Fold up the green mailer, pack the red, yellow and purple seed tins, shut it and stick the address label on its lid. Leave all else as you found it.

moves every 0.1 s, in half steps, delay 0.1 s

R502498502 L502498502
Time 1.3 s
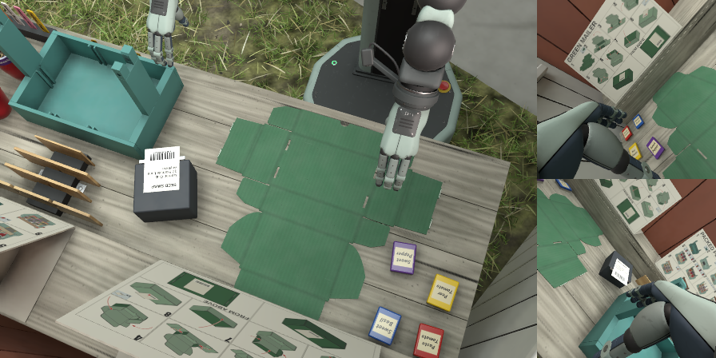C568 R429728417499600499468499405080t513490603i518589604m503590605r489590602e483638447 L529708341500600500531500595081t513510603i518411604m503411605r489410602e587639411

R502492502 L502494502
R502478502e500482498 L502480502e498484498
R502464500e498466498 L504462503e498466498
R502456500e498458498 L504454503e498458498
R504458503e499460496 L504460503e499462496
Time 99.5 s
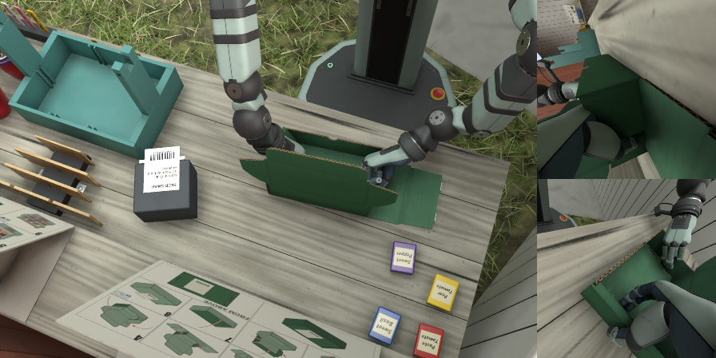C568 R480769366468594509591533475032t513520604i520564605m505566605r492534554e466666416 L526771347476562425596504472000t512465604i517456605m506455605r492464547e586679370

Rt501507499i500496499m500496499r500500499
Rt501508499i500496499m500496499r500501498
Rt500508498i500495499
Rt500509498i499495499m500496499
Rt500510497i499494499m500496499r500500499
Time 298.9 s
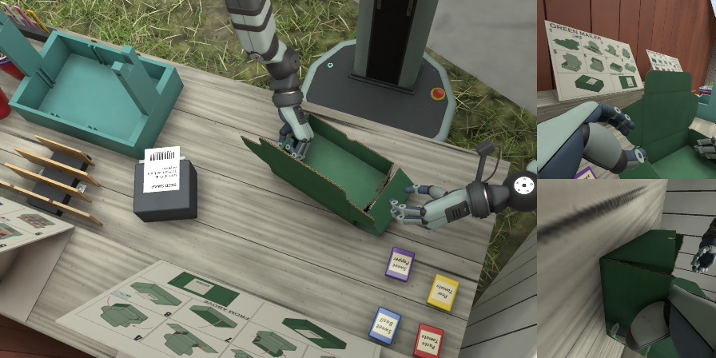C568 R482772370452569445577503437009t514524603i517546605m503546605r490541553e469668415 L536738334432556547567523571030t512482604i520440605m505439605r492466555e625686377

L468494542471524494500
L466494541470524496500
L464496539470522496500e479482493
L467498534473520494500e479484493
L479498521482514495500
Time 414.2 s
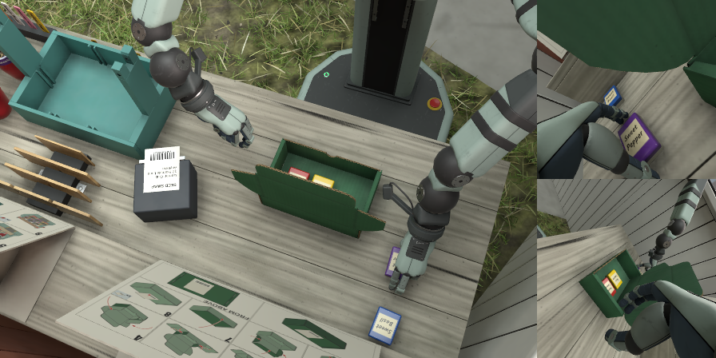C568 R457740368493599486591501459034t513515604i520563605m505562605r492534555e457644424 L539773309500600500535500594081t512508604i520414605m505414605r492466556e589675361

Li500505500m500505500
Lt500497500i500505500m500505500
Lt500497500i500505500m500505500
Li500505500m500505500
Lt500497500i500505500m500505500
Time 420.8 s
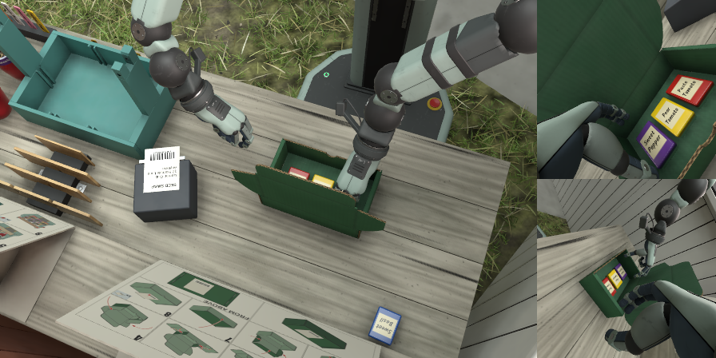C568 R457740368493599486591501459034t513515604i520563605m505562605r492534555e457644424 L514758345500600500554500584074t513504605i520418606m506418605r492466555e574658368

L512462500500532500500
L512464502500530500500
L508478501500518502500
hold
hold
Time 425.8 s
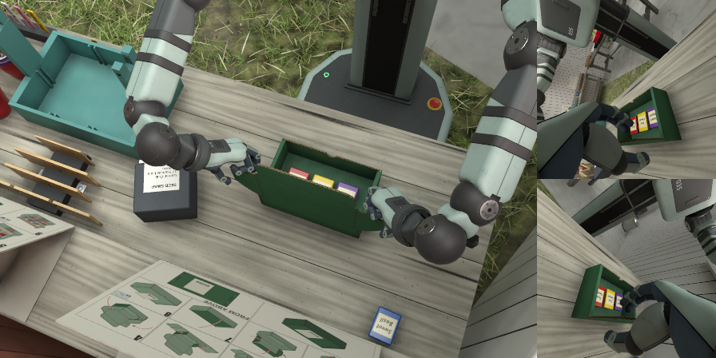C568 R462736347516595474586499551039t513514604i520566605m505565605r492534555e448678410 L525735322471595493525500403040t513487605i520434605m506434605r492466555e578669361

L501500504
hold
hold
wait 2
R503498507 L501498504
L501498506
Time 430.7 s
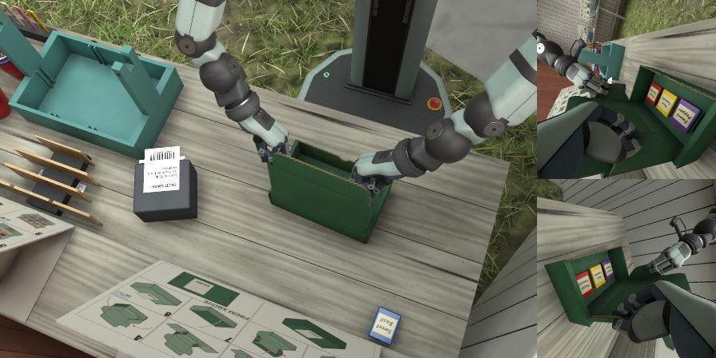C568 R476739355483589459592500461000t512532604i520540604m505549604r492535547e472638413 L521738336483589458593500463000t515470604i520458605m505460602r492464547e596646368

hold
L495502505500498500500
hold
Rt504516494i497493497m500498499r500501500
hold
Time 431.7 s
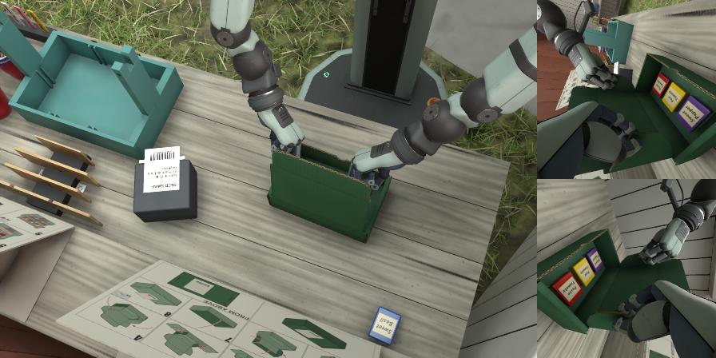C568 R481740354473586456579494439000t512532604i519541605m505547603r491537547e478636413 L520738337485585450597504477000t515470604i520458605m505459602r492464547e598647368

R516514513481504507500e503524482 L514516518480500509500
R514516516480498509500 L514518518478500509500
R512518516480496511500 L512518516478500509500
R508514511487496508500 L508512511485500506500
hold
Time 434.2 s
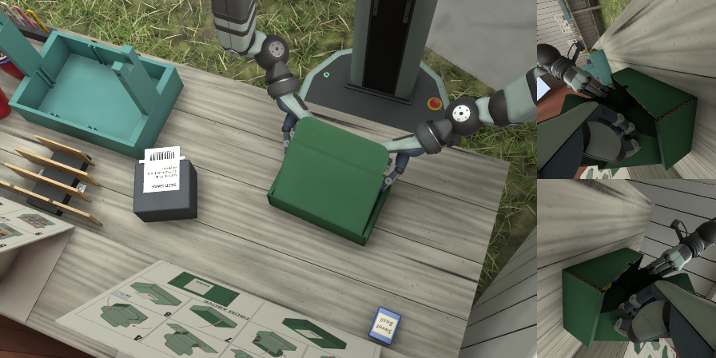C568 R486753364466554423592505462001t512531604i519542606m505546602r491537547e469662403 L528753345462554424588496453000t513470605i520458605m505459601r492464547e608669363

R504500503504496503500t500500499i499501500m500502500
R504498503504498501500t501500499i500501500
R503498505t501499499i499503500m500503500
R507486519502500500500t501496500i499507500m500507501r500499502
R513468536t501491500i500514500m500512502r500498505
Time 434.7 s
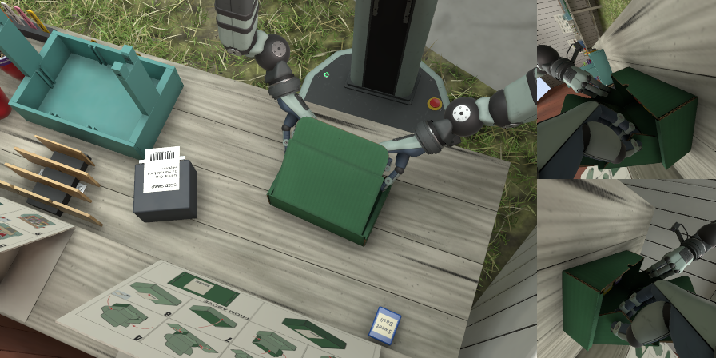C568 R487752364466556424593507464007t512527604i518545606m505548602r491537547e471659403 L528752345462554424588496453000t513470605i520458605m505459601r492464547e608669363

R505454551t501487500i501514500m500515503r500498505e469472518
R485448560t501486500i502516500m500515502r500498505e418472538 Lt499486494i497508496
R457452556504504488500t500488501i502514500m501514502r500499504e392466561
R436460547510510475500t500489501i501513500m501513501e413454568
R439450527513514468500t500490501i501512500m500513500r500500502e471424560
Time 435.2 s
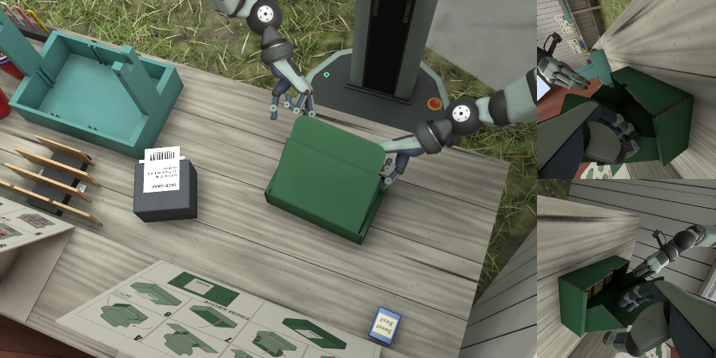C568 R483741378467560427592503462044t513510604i519566606m505569606r492534554e456651412 L528752345462554425588496453000t512469604i518459604m505458602r492464547e608669363

R459428506515514468500t500489500i500512500m500512500e526398556
R490418484515514468500t500489500i500512500m500512500e569394542
R519422468515516468500t500489499i500511500m500511500 Lt501486495
R539434453515516468500t500491498i500510498
R553448445515516468500
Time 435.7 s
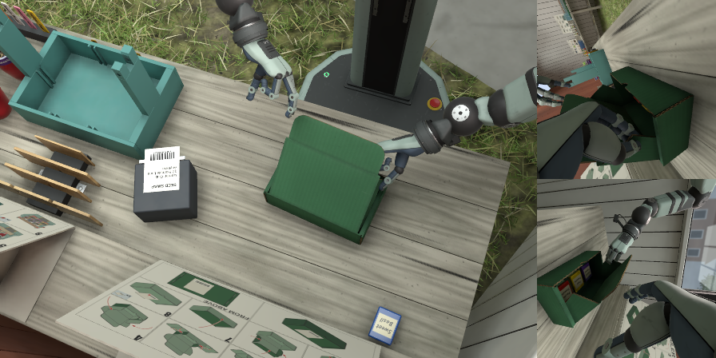C568 R477724377478576438585484450077t513495605i520583606m505586606r492534555e464628426 L528752345462554425588496453000t512469604i518459604m505458602r492464547e608668363

R561462442515516468500
R565472441515516466500e565492499
R567480441515514466500t500499500e533498499
R567486441515514466500e507502497
R565492443513516468500e502510486
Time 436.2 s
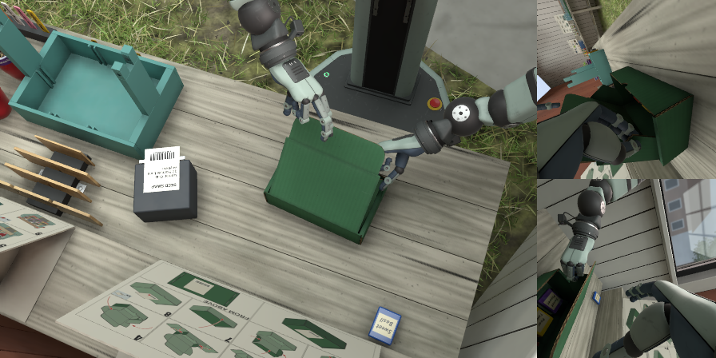C568 R496714359498588453568467434080t513489603i520589604m505590606r492534555e484621427 L528752345462554425588496453000t512469604i518458604m505458602r492464547e607668363

R562498447513516468500e499518478
R546516462515516468500e474528470
R525536479515516468500e459540462 Lt502487496m500504498
R512538500507510477500
R508530515499504490500
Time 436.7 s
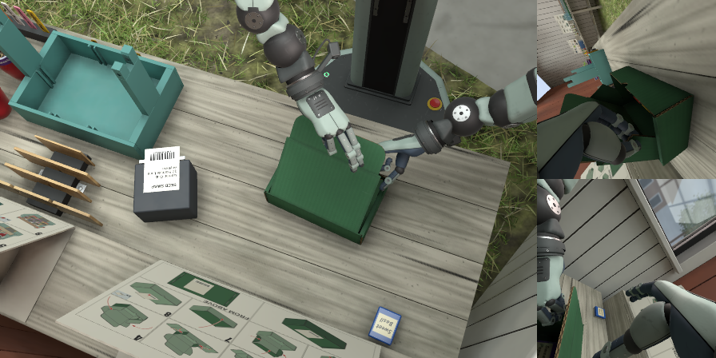C568 R509718349517592464548460422080t513489603i520589604m505590606r492534555e480627421 L528752345462554425588496453000t512469604i518458604m505458602r492464547e608668363

R507520521
R508514517
R503508510
R499502504
hold
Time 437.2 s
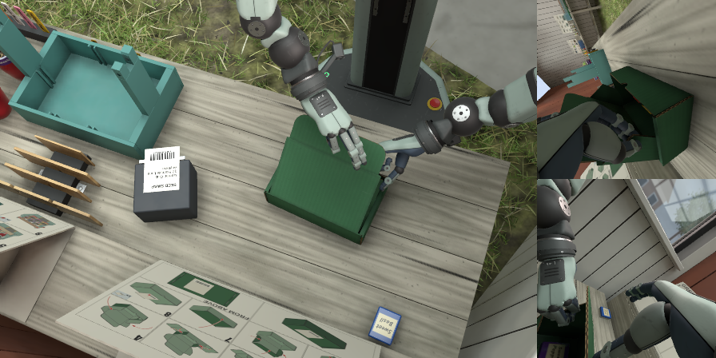C568 R511723352520591463545458421080t513490603i520589604m505590606r492534555e479630418 L528752345462554425588496453000t512469604i518459604m505458602r492464547e608668363

hold
hold
hold
R498500502
R496500501
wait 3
L500500502500504498500t501492497i500504498m499503498
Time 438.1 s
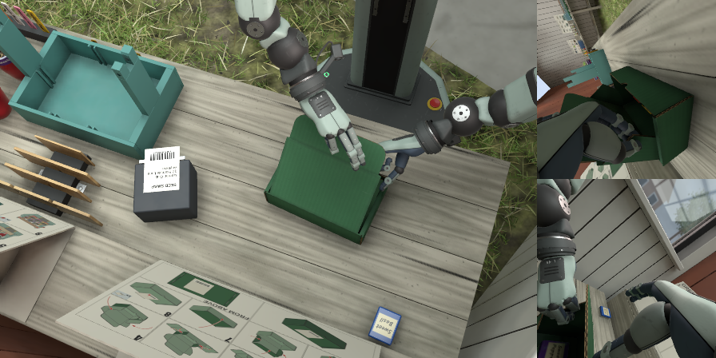C568 R511724352520591463545458421080t513490603i520589604m505590606r492534555e478631418 L528752345462554425588496453000t512469604i518459604m505458602r492464547e608668363

L502498502501506496500t500499500i500501500m500501500
L502498502501508496500t500501500i500499500m500499500
L501498504501508496500
L501498504501508496500t500501500i500499500m500499500
R500498502 L501494506501508496500m500499500
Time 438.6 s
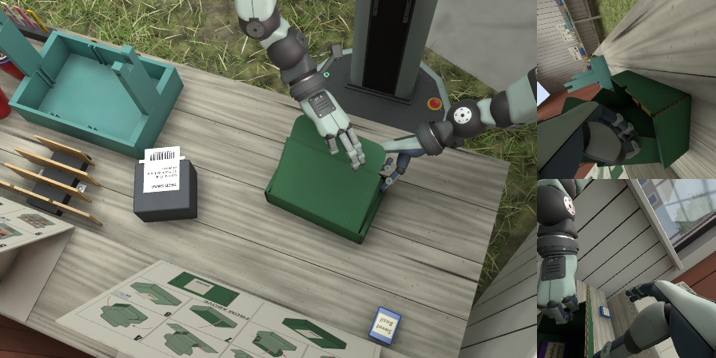C568 R511724352520591463545458421080t513490603i520589604m505590606r492534555e478631418 L528752345459555427585493448002t512471605i518457605m505457602r492464547e607666363

L509478520t500504500i500496500m500496500
L521462533t500507500i500489500m501490502r500501503
L542452532t500510500i501486501m500486503r500501504
L560450519t500511500i501484501m500484503r500501504
L570456494509494493500t500512500i501486501m500485502r500501505
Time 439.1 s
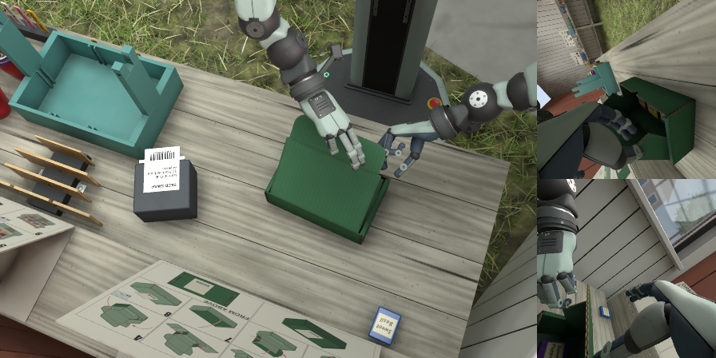C568 R511724352520591463545458421080t512490603i520589604m505590606r492534555e478631418 L535744351458556429583492445021t512479605i519445605m506446604r492465550e614659367

R499500504 L568464465520490489500t501512500i501487500m500486501r500501504e535436548
R499508510496500497500t501499500 L542468437525486483500t501512500i501488500m500487500e497438532
R500516516495502495500 L512470421527484482500t500512500i500488500m500488500r500500502
R501518520 L474474417529482482500t500512500i500488500m500488500
R501518520494502497500 L446480425529482482500t500508500m500492500
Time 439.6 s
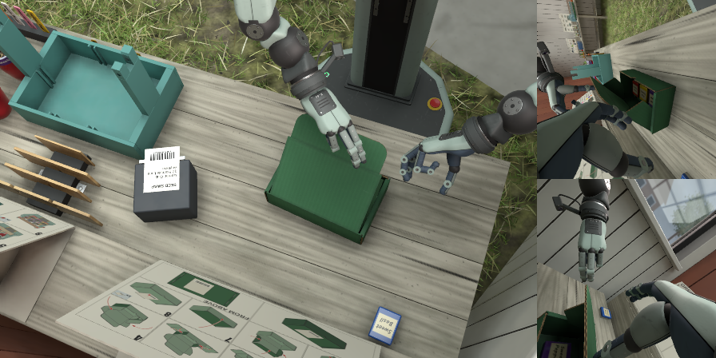C568 R511726354522590461543456422080t512490604i520589604m505590606r492534555e477633416 L547736337474574438588492453058t513496605i520426606m506425605r492466555e618643377

R503518521494500497500t501498499 L428490439529482482500
R503518521494500497500 L416496449529482482500
R503516521494502497500 L409500460529484482500
R501516520494502497500 L405504470529484482500
R500510514t501498500 L404510478529482484500
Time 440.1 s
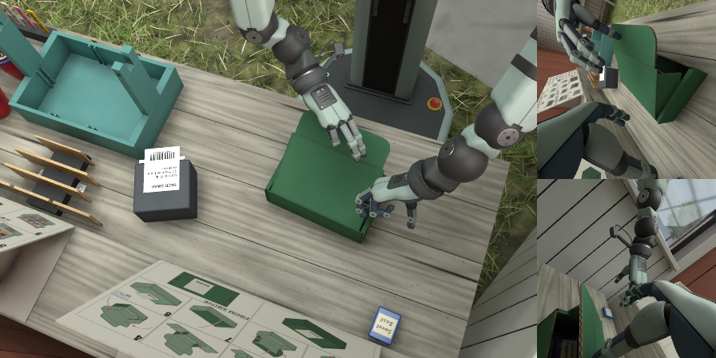C568 R512730358523587457542451423080t513490603i520589604m505590606r492534555e473638413 L527735322497591459593487465071t513503605i520420606m506419605r492466555e592642370

L405516486527482484500
Rt500497499 L409524501527482482500
L415532516527482482500
L429538532527484484500
L445540546527484484500
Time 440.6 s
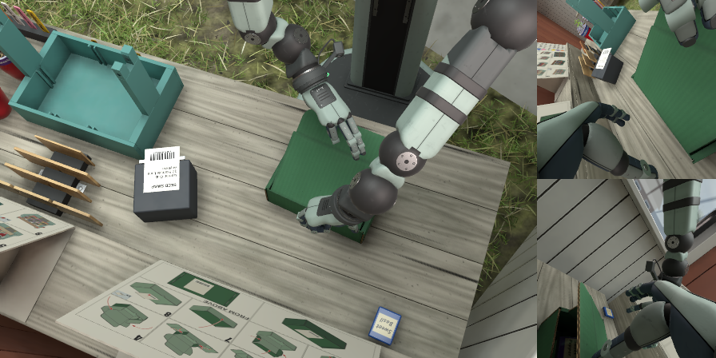C568 R512731359524587456541450424080t513489603i520589604m505590606r492534555e471640412 L502742322518597486595479476071t513503605i520420606m506419605r492466555e564657367

L459538548527484484500
Rt500499499 L470532540526484486500
L484520524516490490500
L497506510505496497500
hold
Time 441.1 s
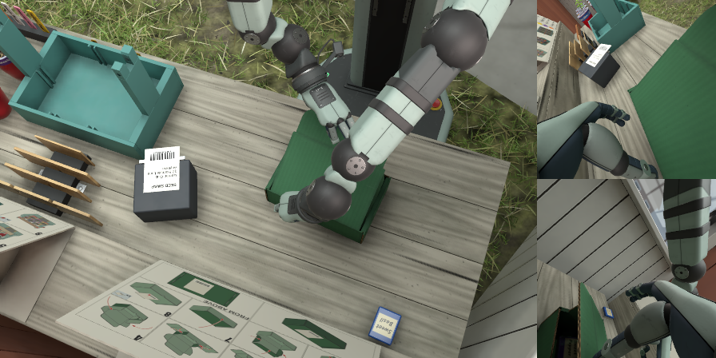C568 R512731359524587456541450424080t513489602i520589604m505590606r492534555e471640412 L494750332530595508594471483071t513503605i520420606m506419605r492466555e550672370

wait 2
Rt500498499
R502500502t500497498
R504500503 L504498501
Rt501498499
Rt501498499
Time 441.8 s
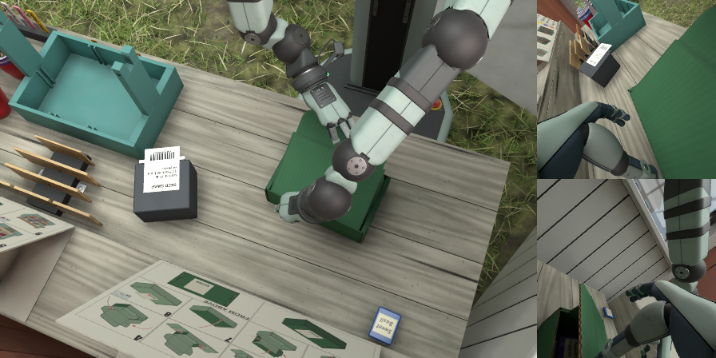C568 R512731359524587456541450424080t512487601i520589604m505590606r492534555e471640412 L494750332530595508594472483071t513503605i520420606m506419605r492466555e550672370

hold
R503502505498500498500 L501502504500500502500
R510518516489498494500t501499500 L505520505501500508500
R512536526479498489500 L512538504502500514500
R508550527476500486500e416656469 L512538504504502517500
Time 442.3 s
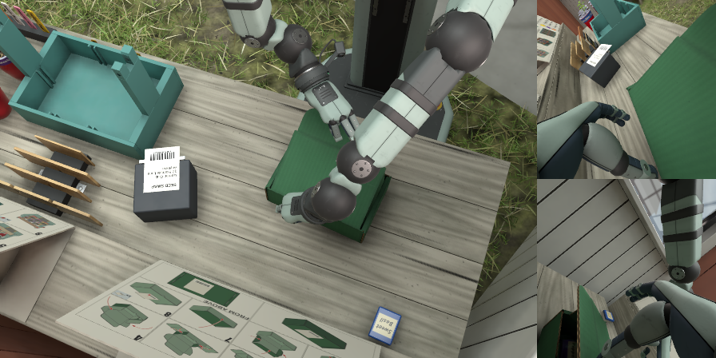C568 R514734362527584452541445427080t512485600i520589604m505590606r492534555e469645410 L495753332526596509595475483071t513503605i520420606m506419605r492466555e552672369

R502556525476502486500e408678495 L507526505502502514500
R498556524474502486500e425674515 L505514509501500508500e509508495
R497554524473502488500t502500500e449656529 L504504511e508512497
R497544518479502491500e469612530 Le506512501
R497532508487502494500e482570524
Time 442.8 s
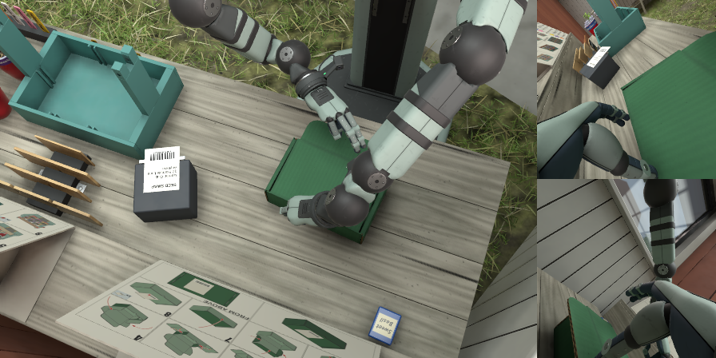C568 R515748367536568436532426441080t513486601i520589604m505590606r492534555e449687410 L496759333518598510597484482071t513503605i520419606m506419605r492466555e557675366

R498526502e489542517
R498524498e492526513 L502500502
R497526493e494522511 Lt500499500m500501500
R496528489t500498500e494522511 Lt500492501i500503500m500504500r500500499
R494524485e492518511 Lt500485501i500506501m500508500r500500497
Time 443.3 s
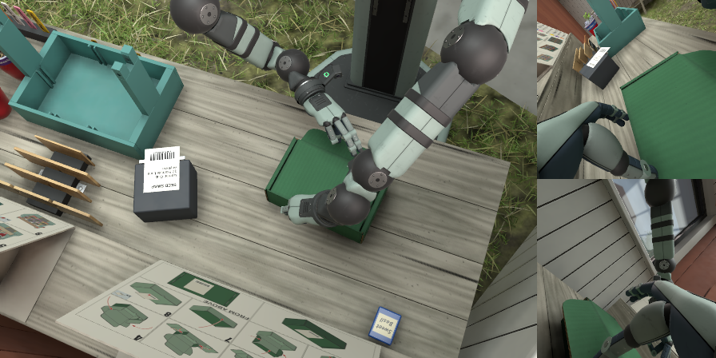C568 R514753366537564433531423443080t513487601i520589604m505590606r492534555e446699414 L496759333518598510597484482071t513503605i520419606m506420605r492466555e558675366

R492520485t500498499e492516511 Lt501482501i500508501m500508500
R499524496t499499499e492524515 Lt500489500i500506501m500504500
R503532505t497500499e493536519 Lt500498500i500503500m500499500r500500498
R502530502e495536519 Lt500503500i501500500m500496500r500500498
R498524498t494499500e498528516 Lt500506500m500495500r500500498
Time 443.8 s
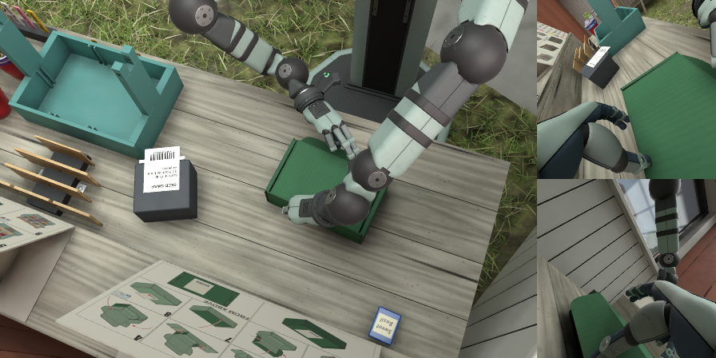C568 R514758365537565433530424443080t517486601i520589604m505590606r492534555e444704418 L496759333518598510597484482053t513490606i519423606m506427605r492466552e557676366

R496516497t494499500 Lt500506500i501499500r500499498
R498512498t493498499 Lt500507499i501498499m500497500r500499499
Rt492498498 Lr500500501
Lt500504499
Rt492498498 Lt500503500i501498500m500499500r500500502
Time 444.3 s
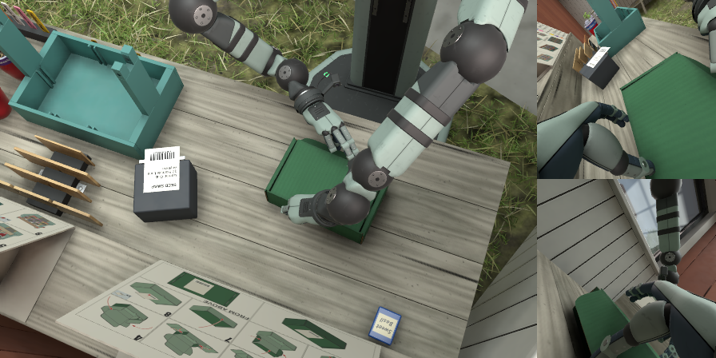C568 R513760365537565433530424442080t515488602i520589604m505590606r492534555e443706420 L496759333518598510597484482063t513497605i519422605m506421605r492466551e557676366

R500508502498498502500t492498498 L502500498t500503500r500500502
R501506506496496501500t491498498e494512511 L503500496500498500500r500500502
R501510504t492497498e494518515 Lm500499500
R498516502e496518514 Lr500500501
R496516497e499512508
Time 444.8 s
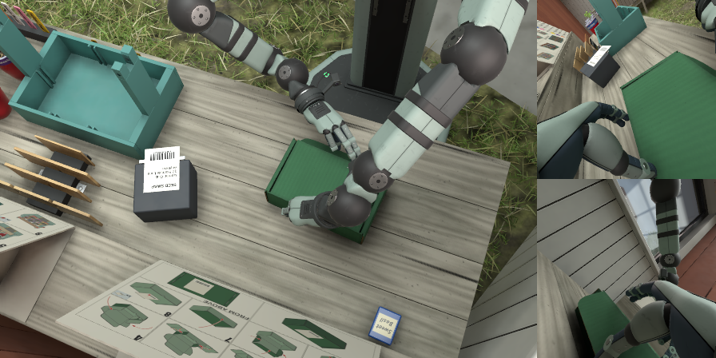C568 R514761366538564434531423444080t511490602i520589604m505590606r492534555e442708422 L496759333518598510597484483067t513500605i520420605m506421605r492466553e558676366

R495512493 Lt500497500i500501500m500501500
R494506489t496494497 L500502500t500496500i500502500m500502500r500500499
R492500485 Lr500500498
R492494483 Lt500498500i500501500
R492486485 Lt500499500m500499500
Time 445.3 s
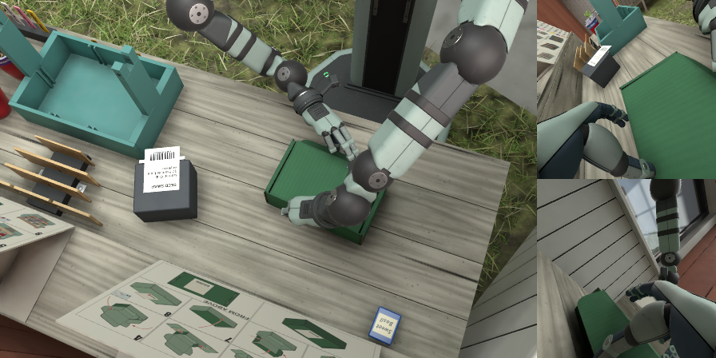C568 R513760365538565434531424443080t513489602i520589604m505590606r492534555e441707422 L496759332518598510597484483065t512499605i519421605m506422605r492466552e557676366

R492480487 L501498504500500498500t501500500i501500500
R492476487 L501498506501500496500t501501500r500500501
R492474489 L501496506501500496500
R494474489 L503496507501500496500t500502500
R497482492t493503501 Lt500503500i502500501m500499500r500501503
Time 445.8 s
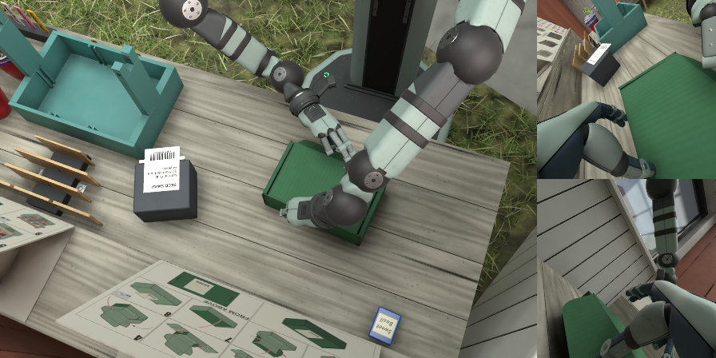C568 R511755362538564433531423444080t513483599i520589604m505590606r492534555e439703421 L495759332521597510597481484067t513499605i518419605m506421605r492466552e556676367

hold
Li503501501
Li503503500r500500501
R500498500 L501500504
R503494510 L496500497500502498500i504504500
R505490521 L491500493499502496500
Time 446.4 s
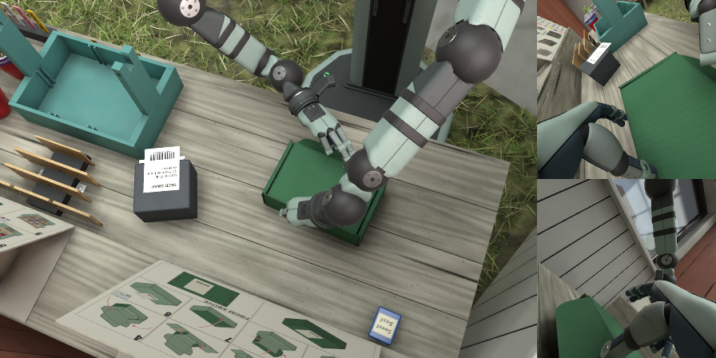C568 R511754361538564433531423444080t512483599i520589604m505590606r492534555e439701421 L496758332521597510597481485071t513502605i518418605m506420605r492467555e556676367

R506488525 L492496497499500494500
R510490526 L498494502499500492500
R514492526t500499500 L502496502i499499500
R515496524t504501502 Li498499500
R511500520t506502503e497512508
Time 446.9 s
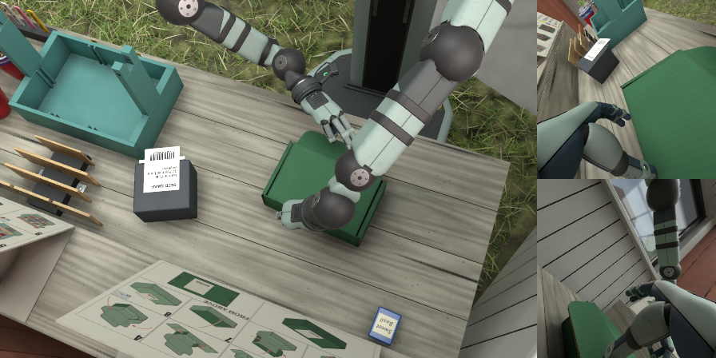C568 R513751368538564433531423444080t506486600i520589604m505590606r492534555e438702422 L494758331526596509596475484069t513502605i522421605m506420605r492467555e551679369

R510504518e494514511 Li499499500
R506504511t503502501e497510508
Re500504502
hold
hold
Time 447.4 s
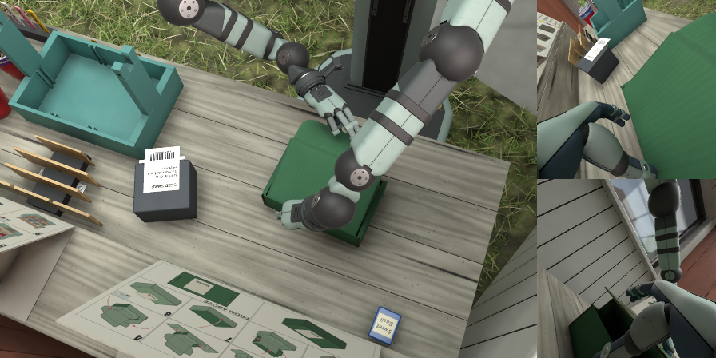C568 R515752371538564433531423444080t512490603i520589604m505590606r492534555e438705424 L494758331526596509596475484070t513502605i520419605m506420605r492467555e551679369

hold
R502498502
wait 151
Rr500500501
hold
hold
hold
hold
hold
Rr501500500
Rr501500499
hold
Rr500500499
hold
hold
hold
Rr499500500
hold
hold
hold
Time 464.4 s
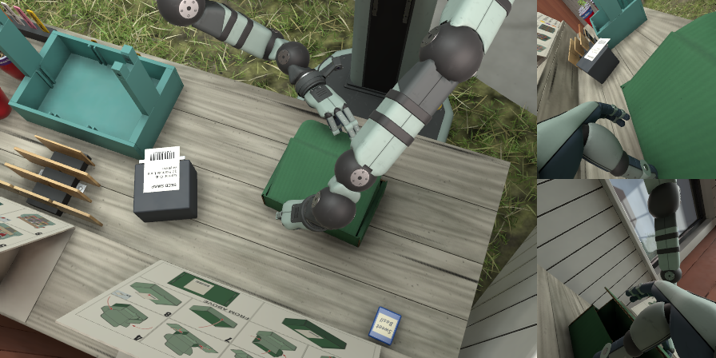C568 R515752371538564433531423444080t512490603i520589604m505590606r492534556e438705424 L494758331526596509596475484070t513502605i520419605m506420605r492467555e551679369

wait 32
Rr501500501
hold
hold
hold
Rr499500500
hold
hold
hold
Rr500500499
hold
hold
hold
hold
Rr500500501
hold
Rr501500501
hold
hold
hold
hold
hold
hold
Rr499499500
hold
hold
hold
Rr500500499
hold
hold
hold
R504484503500492500500
R507470505500484500500r500501500
R507460505500478500500
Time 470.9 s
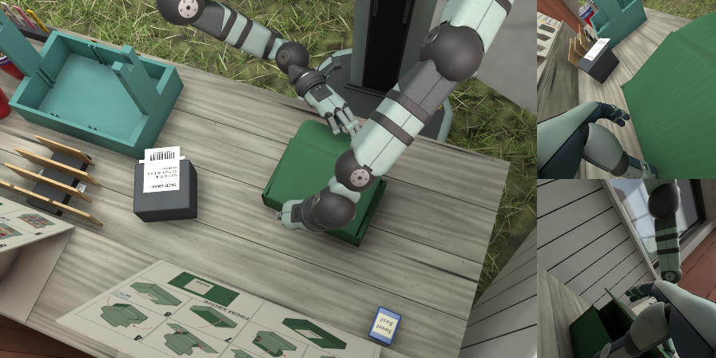C568 R515752371538564433532423444080t512490603i520589604m505590606r491533555e437703424 L494758331526596509596475484070t513502605i520419605m506420605r492467555e551679369

R507454505500472500500
R507450505500468500500
R506452503500466500500
R501460494500466500500
R494470483500468500500
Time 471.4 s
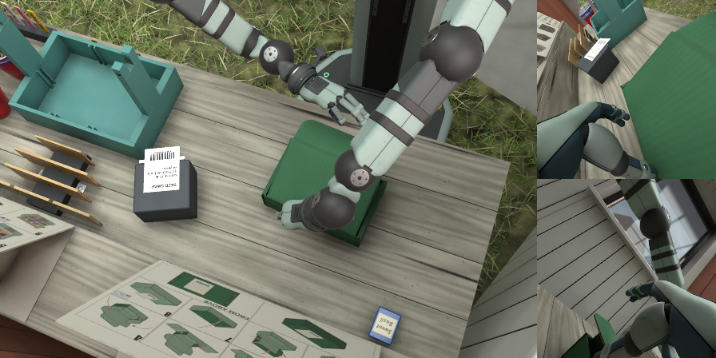C568 R517739372555564446546423456080t512490603i520589604m505590606r491534555e433684423 L494758331526596509596475484070t513502605i520419605m506420605r492467555e551679369

R490484474500468500500
R488500474500470500500
R494524487500482500500
R504546503500494500500
R506554511 L503498505499500504500
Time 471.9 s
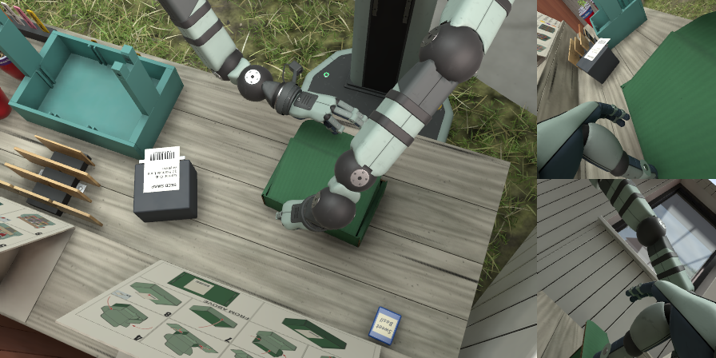C568 R515737368567564463556423469080t512490603i520589604m505590606r491534555e435678421 L494758331526596509596475484070t513502605i520419605m506420605r492467555e551679369

R505552509 L503500505501502508500
R503548505 L506502503503502510500
R502544502 L506502503503500510500
R502534500t500499500 L506500503501500506500
R500526498 L504500503499500504500
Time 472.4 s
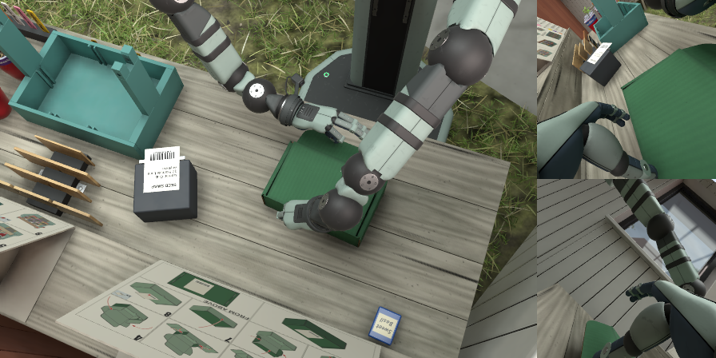C568 R515751369567564463556423469080t513490603i520589604m505590606r491534555e438690419 L494759331520597510597482483070t513502605i520419605m506420605r492467555e554679367

R500520498t500499499
R502518500t500498499
R502510502
Rt499497499
hold
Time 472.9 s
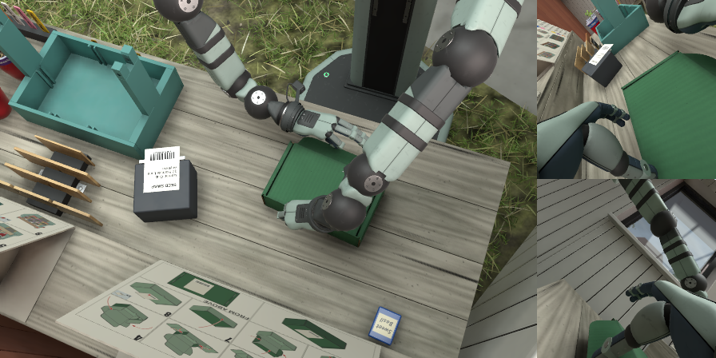C568 R516756369567564463556423469080t514491604i520589604m505590606r491534555e439695419 L494759331518598510597484483070t513502605i520419605m506420605r492467555e555679367

Rt498496499
R502502502
R501506506500498500500t498496498
R503512508t498496498
R503516507
R502518502t498495498
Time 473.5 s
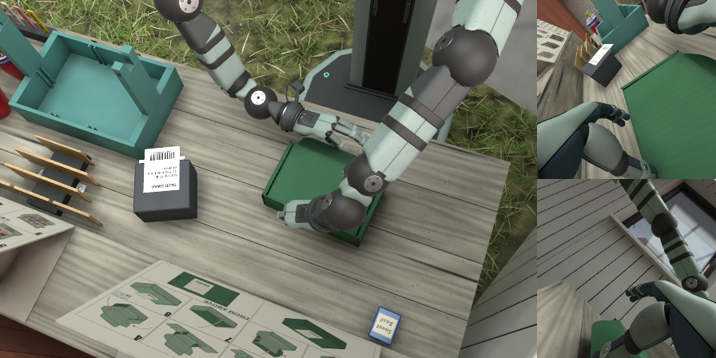C568 R516757369568564464556423469080t513491603i520589604m505590606r491534555e439695419 L494759331518598510597483483070t513502605i520419605m506420605r492467555e555679367

R500516498
R498512498
R498510498t497500500
R500510498t497501500
R500506498t497503501 L503498505
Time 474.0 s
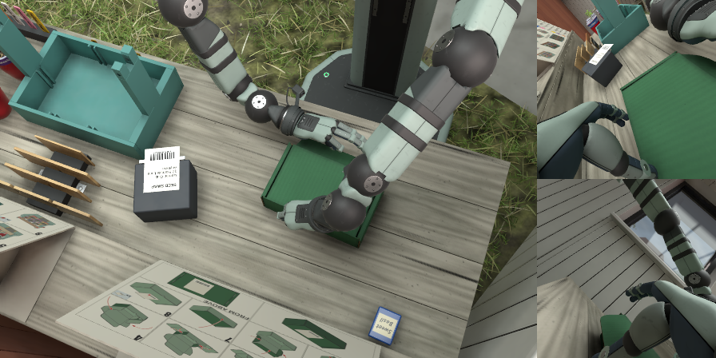C568 R515761369568564463556423469080t514487602i520589604m505590606r491534555e440699419 L494759331518598510597484483070t513502605i520419605m506420605r492467555e555679367

Rt497503501
Rt498503501
Rt498504501 Li501501500
hold
Rt497503500
